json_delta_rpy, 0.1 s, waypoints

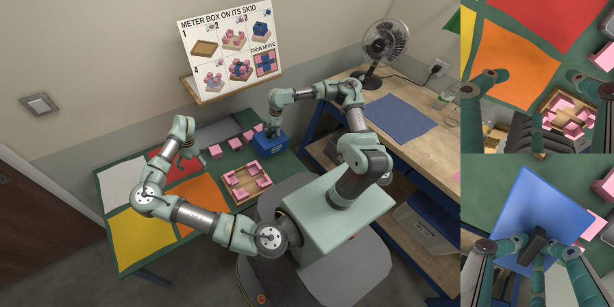R 510 -174 128, 0 0 -100, 100 0 0, 9, tips 0 -21 145, 2 6 145, -8 6 142. L 508 265 179, 0 0 -100, 86 -51 0, 89, tips 0 53 146, 46 -26 147, -45 -26 147. Base. Camera -45 387 993, 51 -29 -81, -50 -87 0

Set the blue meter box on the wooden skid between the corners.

{"right": {"position": {"x": -3.3, "y": 1.1, "z": 37.2}, "rotation": {"roll": -0.1, "pitch": -0.2, "yaw": 0.1}, "grip": 0.18, "thumb": {"thumb_x": 0.0, "thumb_y": 29.0, "thumb_z": -17.2}, "index": {"index_x": -28.5, "index_y": -22.5, "index_z": -31.3}, "middle": {"middle_x": 25.9, "middle_y": -17.0, "middle_z": -24.2}}, "left": {"position": {"x": 0.3, "y": 0.5, "z": 0.4}, "thumb": {"thumb_x": 0.0, "thumb_y": -0.5, "thumb_z": 0.0}, "index": {"index_x": -0.1, "index_y": -0.1, "index_z": 0.0}, "middle": {"middle_x": 0.5, "middle_y": 0.2, "middle_z": 0.0}}, "base": {"forward": 0.7, "left": 0.1, "turn_left": 0.0}}
